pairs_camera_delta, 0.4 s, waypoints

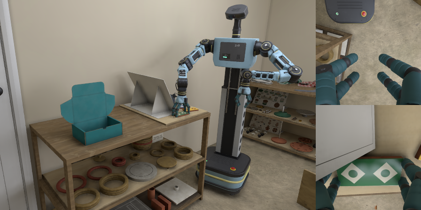R 163 59 1709, -2 96 29, 78 -16 60, 103, tips 19 -58 131, 19 61 131, -19 62 131, -19 -58 132. L 607 -2 1728, -3 96 28, 84 17 -51, 34, tips 18 25 131, 19 -25 131, -19 -24 131, -19 24 131. Base. Camera 565, 2 -96 -28

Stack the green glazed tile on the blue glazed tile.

R: position x=+34 y=-32 z=-4 rotation rx=+0.2 ry=-7.8 rz=-2.3 grip=-15 thumb thumb_x=+0 thumb_y=+30 thumb_z=+2 index index_x=+0 index_y=-47 index_z=+0 middle middle_x=+0 middle_y=-46 middle_z=+1 ring ring_x=+0 ring_y=+43 ring_z=+0 | L: position x=+0 y=+0 z=+0 grip=+1 thumb thumb_x=+0 thumb_y=+1 thumb_z=+0 index index_x=+0 index_y=+0 index_z=+0 middle middle_x=+0 middle_y=+1 middle_z=+0 ring ring_x=+0 ring_y=+0 ring_z=+0 | base forward=+0 left=+0 turn_left=+0.0
